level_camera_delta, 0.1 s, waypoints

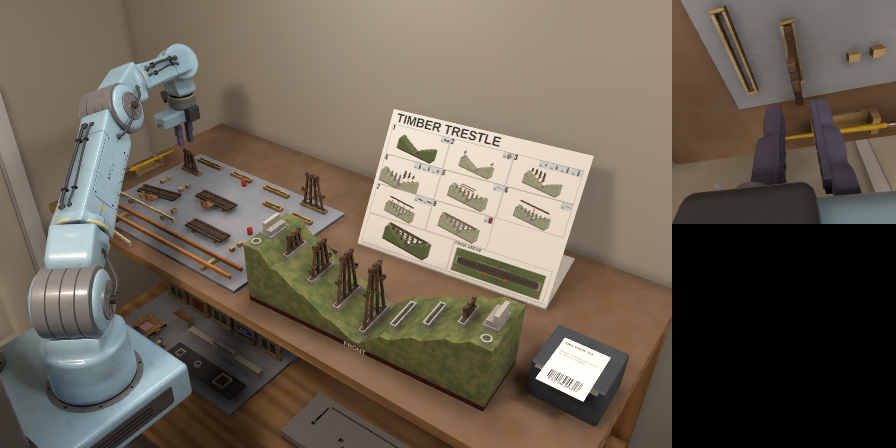R -390 749 1538, 0 100 1, -63 0 -78, 18. Base. Camera 851, -1 55 83, 100 2 0

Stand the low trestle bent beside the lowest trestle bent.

R505510495501498500499 B500500500
